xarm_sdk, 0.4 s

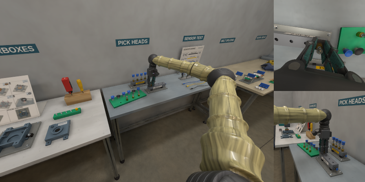R 806 -589 944, 1 1 -100, 25 97 1, 24. Camera 128 -46 1424, 72 -41 -55, -50 -87 0
arm.set_servo_cartesian([806.5, -588.9, 943.9, 179.5, 0.3, 165.3])
arm.set_gripper_position(184)

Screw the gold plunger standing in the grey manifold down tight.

arm.set_servo_cartesian([806.5, -588.2, 943.8, 180.1, 0.6, 213.3])
